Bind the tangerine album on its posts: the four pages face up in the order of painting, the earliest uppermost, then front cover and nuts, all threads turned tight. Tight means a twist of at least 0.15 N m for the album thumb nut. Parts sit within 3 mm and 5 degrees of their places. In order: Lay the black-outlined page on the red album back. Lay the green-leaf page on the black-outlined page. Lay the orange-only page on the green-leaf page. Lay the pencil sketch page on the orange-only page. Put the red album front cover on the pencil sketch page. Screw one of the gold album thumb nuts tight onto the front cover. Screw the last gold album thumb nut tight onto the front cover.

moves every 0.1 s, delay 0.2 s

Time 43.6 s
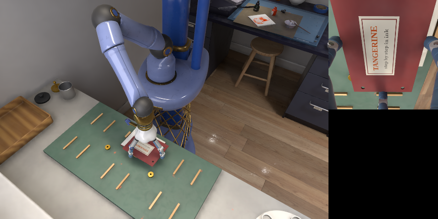C549 R483723397503600499590498544136t500423647i566538647m435537647e451605449

R497509508501500499500
hold
hold
hold
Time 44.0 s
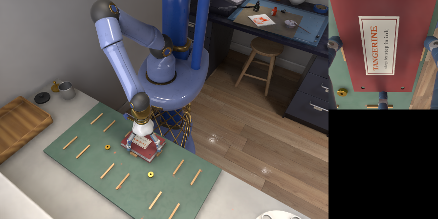C549 R481727405504600500590497544136t500423647i566538647m435537647e450604453

R500500499501500501500
R500501499501500502500
R500502499
R501503499
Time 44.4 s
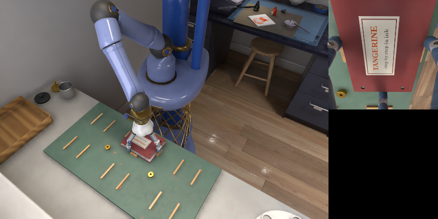C549 R480727405503600500590497544136t500423647i566538647m435537647e450604452

R500503500
R500503500
hold
hold
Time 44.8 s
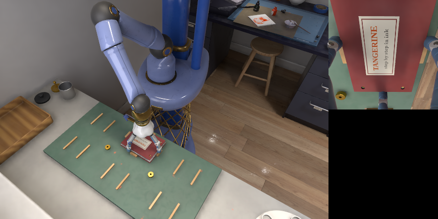C549 R480728405502600501590498544136t500423647i566538647m435537647e451605451

hold
Rt500504501i495496502m504498502
R500500500t500501500i497498501m501499501
Rt500498500i501501501m498502501
Ri504503500m495503500
Ri504503500
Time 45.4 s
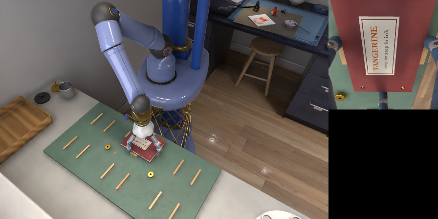C549 R480729405502600501590498544137t500423647i566538647m435537647e451605450

Rt500497499m497502499
hold
Rt500497500
Rt500499500
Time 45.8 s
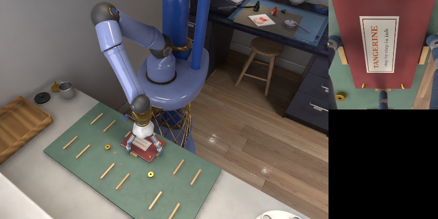C549 R480729405502600501590498544142t500419646i571541647m430541647e451605450

R500499500
R500496501
R499492501499496500500t500506500i495497500m505497500
R498490500499491500500t500511500i490494500m510494500
R496489499500481501500t500512500m510494500e491502510
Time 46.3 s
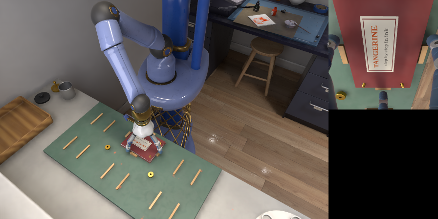C549 R480728405502600501589498545142t500418646i571541647m430541646e451604451

R492488499500468501500t500510500i491495499m510494500
R487490499500457501500t500507500i491495499m510494500
R482494499499450501500t500505500i491495500m510494500
R479498498499446501500t500505500i490494500m510494500
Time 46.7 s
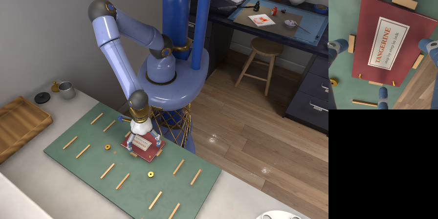C549 R477722405502600501561498579116t500434647i557533647m444532647e445605457

R478499498500444501500t500506500i489494500m510494500e473522513
R478500498500444501500t500507500i490494500m510494500e475523513
R478500498499445501500t500508500i490494500m510494499e479521513
R478500498499444501500t500509500i490494496m511494494e481520513
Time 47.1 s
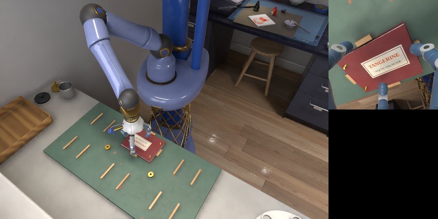C549 R469722404502600501494499600095t500440647i547527647m454526647e437611461

R478500498500444501500t500509500i490494492m511494490e483519511
R478500498500444502500t500509500i490494489m511494488e485519511
R478500498499444502500t500510497i490494489m510495491e486519511
R479500499500445501500t500511492i490494493m508496495e488518511
